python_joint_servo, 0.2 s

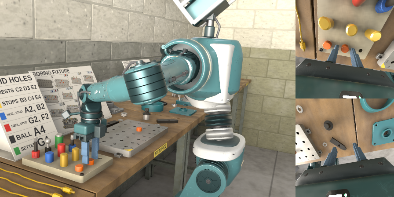R joints 95 84 -89 128 -86 94 -135, 331 -340 166, 0 0 -100, 0 -100 0, 50. L joints 100 99 -120 130 76 -76 33, 273 393 45, 0 0 -100, -1 -100 0, 37. Torso joints 431. Base. Camera -266 1133 431, 42 -89 -20, -90 -44 6
right.servo_j([1.661, 1.458, -1.559, 2.234, -1.500, 1.648, -2.362])
right.gripper.move(0.050)
left.servo_j([1.748, 1.725, -2.094, 2.277, 1.320, -1.327, 0.585])
left.gripper.move(0.037)
torso.move(0.431)
base.move(0.000, 0.000, 0.000)

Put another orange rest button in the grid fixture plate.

left.servo_j([1.730, 1.712, -2.110, 2.270, 1.302, -1.297, 0.596])
left.gripper.move(0.014)
